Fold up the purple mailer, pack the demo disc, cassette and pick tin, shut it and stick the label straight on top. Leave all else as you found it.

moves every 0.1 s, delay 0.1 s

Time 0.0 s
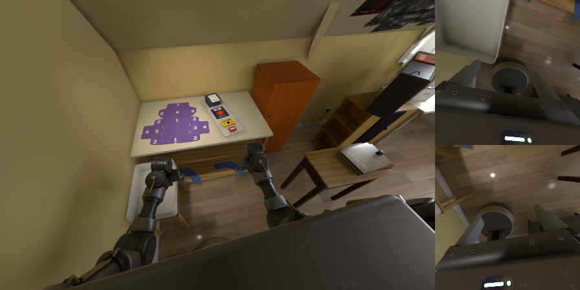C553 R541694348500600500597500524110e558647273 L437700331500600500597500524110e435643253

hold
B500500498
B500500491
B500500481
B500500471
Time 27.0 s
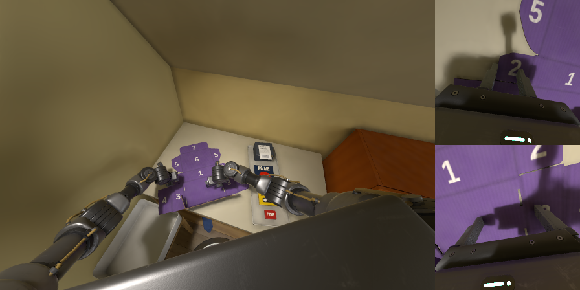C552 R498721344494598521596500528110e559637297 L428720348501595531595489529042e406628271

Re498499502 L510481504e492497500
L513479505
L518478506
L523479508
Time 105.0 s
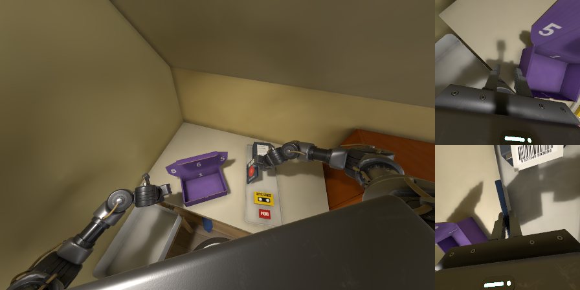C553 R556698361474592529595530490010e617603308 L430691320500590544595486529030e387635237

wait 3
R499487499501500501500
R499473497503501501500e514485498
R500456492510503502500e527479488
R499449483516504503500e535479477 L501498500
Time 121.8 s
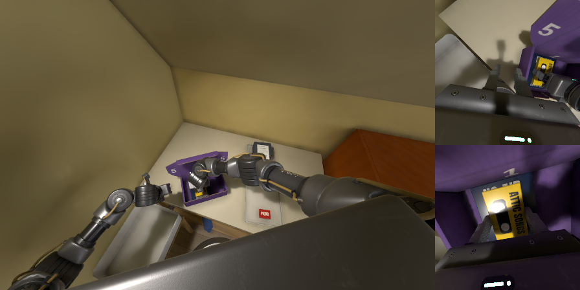C553 R472718336494597522596499528073e531619312 L431691320500590544595486529030e388635237

R500502500 L500501500
hold
hold
hold
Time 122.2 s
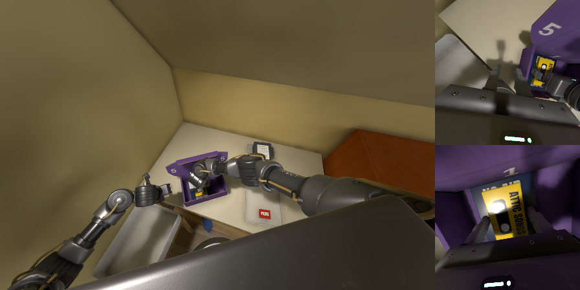C553 R472718336494597522596500528082e531619312 L431691320500590544595486529030e388635237

hold
R501498500 L500499500
R500489500503500503500
R500472500507500507500
R501458498511500511500e547496520
R503449494514501514500e551494519
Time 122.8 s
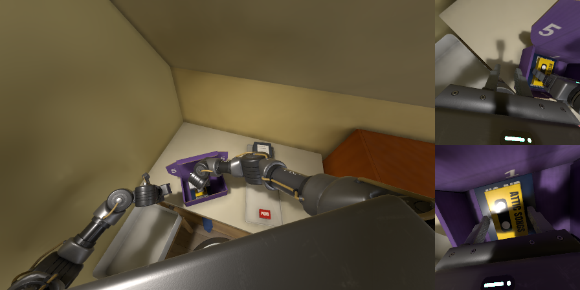C553 R472712336489596527596503528082e541618316 L431691320500590544595486529030e388635237

R509455486513500514500e550494515
R518468478510497511500e547494511
R532483474505492505482e547491511
R546492475502485500500e550484512
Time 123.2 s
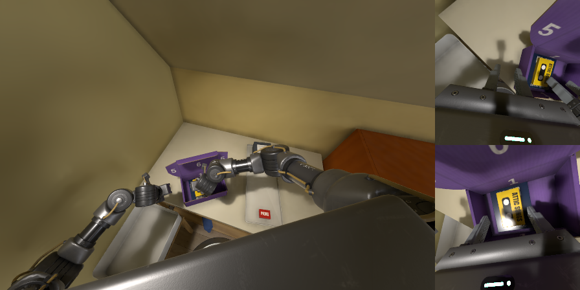C553 R476696330473587541594514531082e559616322 L430691320500590544595486529030e388635237

R558497477500480496500e554478513
R563499478499478494500e555475511
R564499478498478493500e554475507
R562498479498478493500e553476502
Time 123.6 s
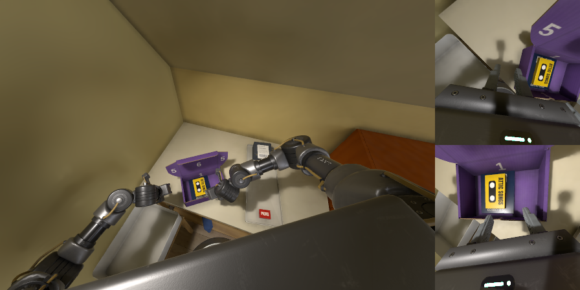C553 R498695321468589534583510554064e580607326 L430691320500590544595486529030e388635237

R563499479498478493500e553476497
R561500479498478493500e552477493 L500501499
R562500479499478493500e551478488
R563500478499478493500e556482479
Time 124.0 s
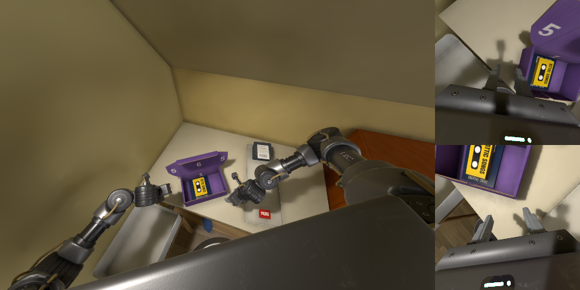C553 R522694313468592522565504576064e601598323 L431691320500590544595486529030e388635237

R564498479499479494500e557481474 L500498500
R564498479498479494500e553479472 Le499499503
R563498479498478493500e551479468
R563499479499477493500e545479467 L499501500
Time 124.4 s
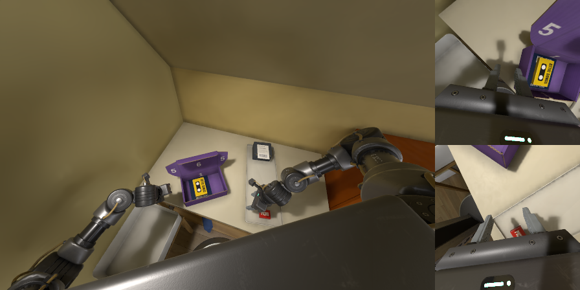C553 R550693304472595510537501593064e621590313 L430691320500590544595486529030e387635238

R555507481499480494500
R543521485499484495500 L500501500
R524533491499489496500e502515488
R507540497
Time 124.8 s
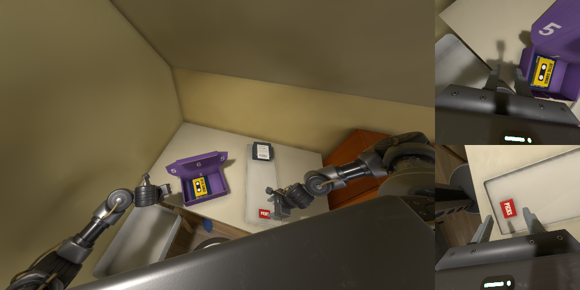C553 R566698298477597504516500599064e630589305 L430691320500590544595486529030e387635238

R497532500 L500499501
R496518500
hold
hold
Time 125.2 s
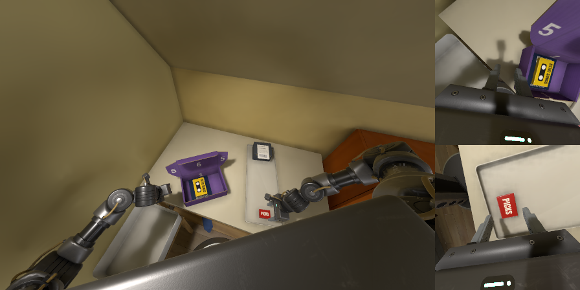C553 R567709298478597503513500599064e627595304 L431691320500590544595486529030e388635237

hold
hold
hold
hold
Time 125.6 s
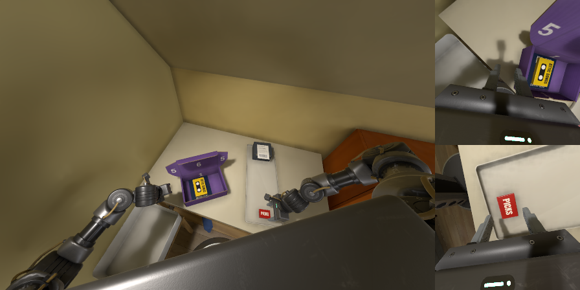C553 R567709298478597503514500599064e627595304 L431691320500590544595486529030e388635238

R500502500 L499501499
hold
R500501500
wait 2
R496513501
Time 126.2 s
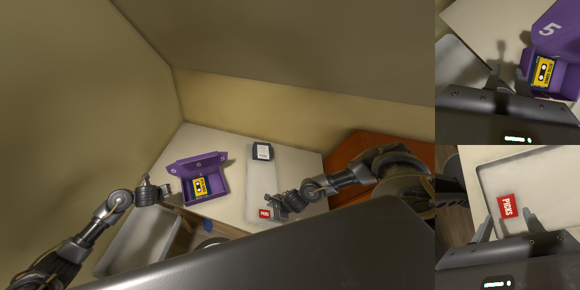C553 R567709298478597503514500599064e627595304 L430691320500590544595486529030e387635237

R493526501
R492530501
R494524501 L500500501
L501499501
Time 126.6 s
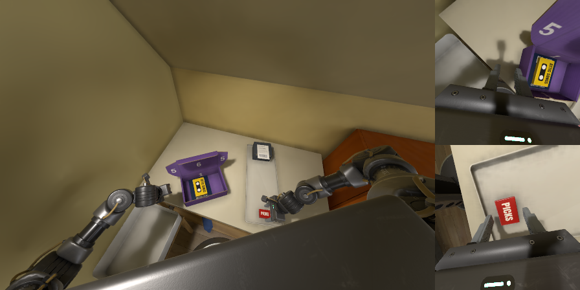C553 R564718298478597503514500599064e621603305 L430691320500590544595486529030e387635237

R500504499
hold
R500500500500500500478
R500500500
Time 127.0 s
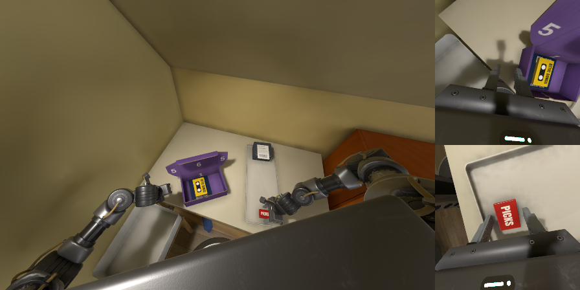C553 R564720298478597503514500599064e620603305 L431691320500590544595486529030e388635238

hold
hold
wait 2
R500500500501500500496
hold
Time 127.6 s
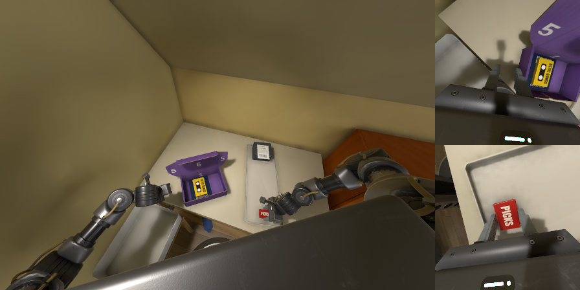C553 R564720298478597503514500599045e620603304 L431691320500590544595486529030e388635238

R500500500500500500500
hold
hold
R502486500
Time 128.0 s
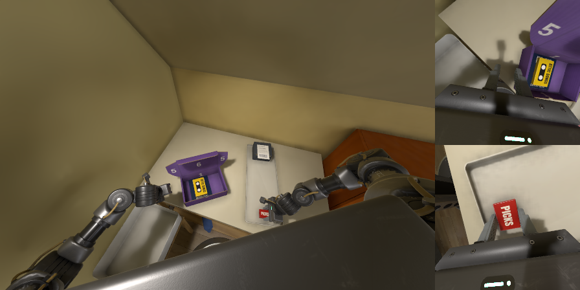C553 R564720298478597503514500599044e621603304 L431691320500590544595486529030e388635238

R504471499e514479502
R505457499e520470502
R502451499e520468501
R493448503500503501500e516471501
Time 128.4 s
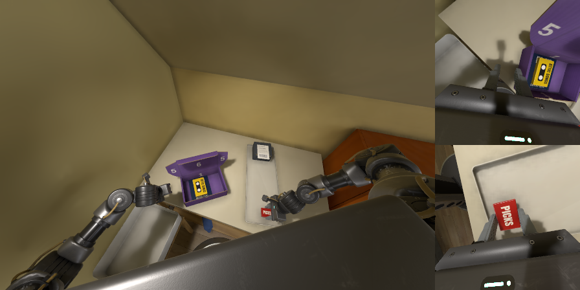C553 R565708298478597504514500599044e627594305 L431691320500590544595486529030e388635238

R482452507501506501500e506478506
R464469514501512502500
R449487519502517502500
R440499522502520503500
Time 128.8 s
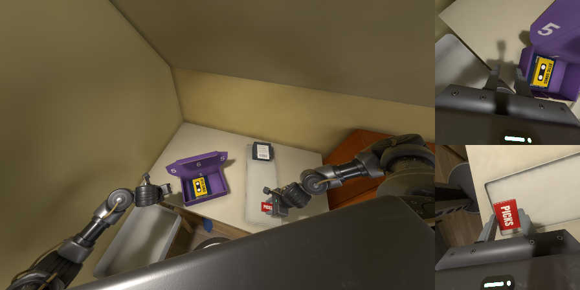C553 R556693302476597507525499597044e624591310 L430691320500590544595486529030e387635238

R439501523503521503500
R440501523503521503500e445522529
R441500522503521503500e440519528
R441500522503521503500
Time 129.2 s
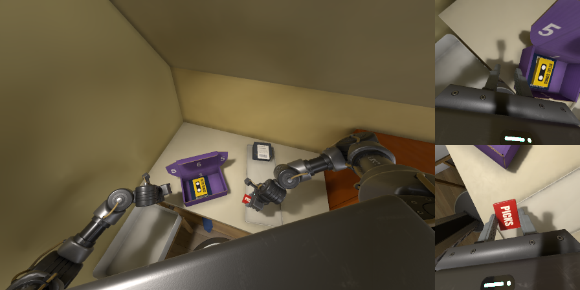C553 R533693310476596517550497586044e603600321 L431691320500590544595486529030e388635238

R440499523503521503500
R440500523502521503500
R440501523502522503500e434517508 L499501499
R441501522503522503500e434516503
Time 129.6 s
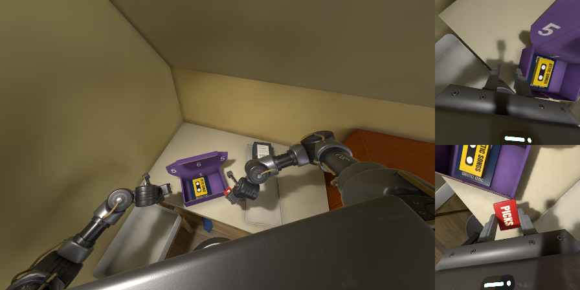C553 R510693319478594527572497569044e579607326 L431691320500590544595486529030e388635237

R441500522503521503500e434515498
R442499522503521503500e437513494
R443498521503521503500e438510491 L501499501
R448499519503519503500 L501500501
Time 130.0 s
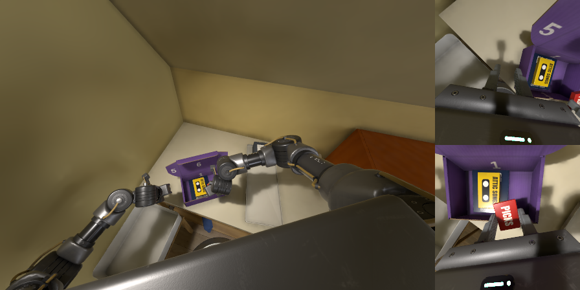C553 R487694328484592535589498545044e554612324 L430691320500590544595486529030e388635237

R457499516503516503500 L501499500
R475499510502509502500
R490499504501504501500
hold
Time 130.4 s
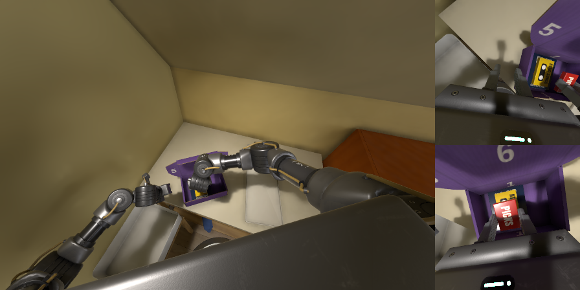C553 R473693333488591541596500528044e542613321 L431691320500590544595486529030e388635238

hold
hold
R498518503493500498500 L499501500
R497535506487500496500
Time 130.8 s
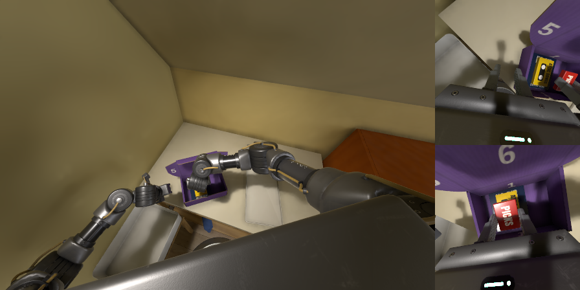C553 R473694333488591540596500528044e540613321 L431691320500590544595486529030e388635237

R497543508485500496500e480501492
R498539507487500497500e478501491
R500530505492500498500 L501499500
R501523501 L501499500
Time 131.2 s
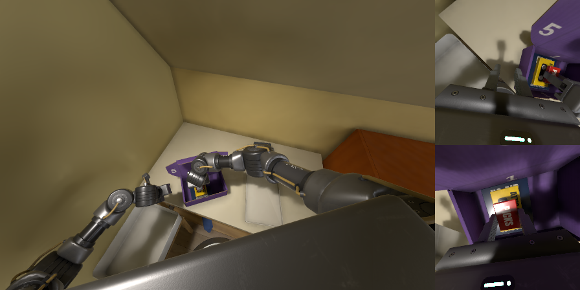C553 R472709336493597523596500528044e533614317 L431691320500590544595486529030e388635237

R501512499
R501505499500500500512
hold
hold
